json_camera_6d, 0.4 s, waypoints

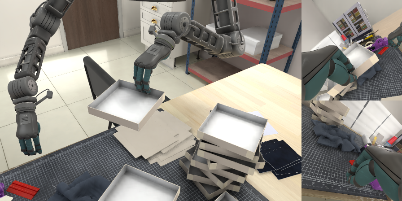R -390 173 884, 5 90 43, 27 40 -88, 0, tips 14 39 124, 21 48 125, 4 49 125, -12 51 122. L -28 -41 792, -17 90 39, 58 -24 78, 0, tips 15 -40 124, 21 -52 126, 4 -51 124, -13 -48 122. Base. Camera 714, 0 -81 -58
{"right": {"position": [-0.390, 0.173, 0.884], "rotation": [0.961, -0.159, 0.227, 0.273, 0.398, -0.876], "gripper": 0.000, "thumb": [0.014, 0.039, 0.124], "index": [0.021, 0.048, 0.125], "middle": [0.004, 0.049, 0.125], "ring": [-0.012, 0.051, 0.122]}, "left": {"position": [-0.028, -0.041, 0.792], "rotation": [-0.800, -0.357, 0.482, 0.577, -0.236, 0.782], "gripper": 0.000, "thumb": [0.015, -0.040, 0.124], "index": [0.021, -0.052, 0.126], "middle": [0.004, -0.051, 0.124], "ring": [-0.013, -0.048, 0.122]}, "base": [0.000, 0.000, 0.000]}

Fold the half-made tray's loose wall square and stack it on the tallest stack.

{"right": {"position": [-0.390, 0.173, 0.884], "rotation": [0.961, -0.158, 0.227, 0.272, 0.398, -0.876], "gripper": 0.001, "thumb": [0.014, 0.042, 0.122], "index": [0.021, 0.050, 0.125], "middle": [0.004, 0.049, 0.124], "ring": [-0.012, 0.051, 0.122]}, "left": {"position": [0.063, -0.051, 0.778], "rotation": [-0.939, -0.206, 0.276, 0.329, -0.298, 0.896], "gripper": 0.000, "thumb": [0.016, -0.055, 0.119], "index": [0.020, -0.041, 0.121], "middle": [0.004, -0.050, 0.123], "ring": [-0.011, -0.045, 0.120]}, "base": [0.000, 0.000, 0.000]}
